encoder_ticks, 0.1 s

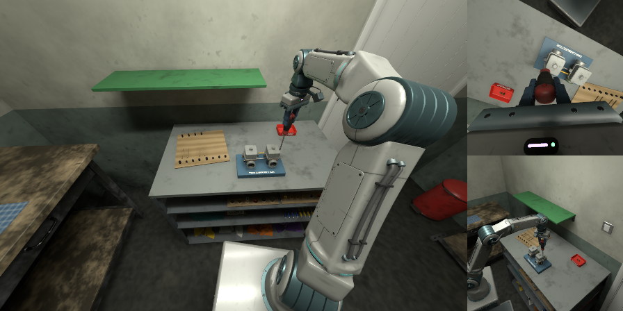R joints 21 25 31 78 -12 80 -30, 594 3 297, 1 1 -100, -64 77 0, 31. Torso joints 509. Camera 4 161 672, 69 9 -72, 13 -99 0
2290,2331,2405,2934,1906,2959,1709,31,509

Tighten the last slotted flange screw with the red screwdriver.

2342,2351,2488,2929,1868,2971,1416,23,510
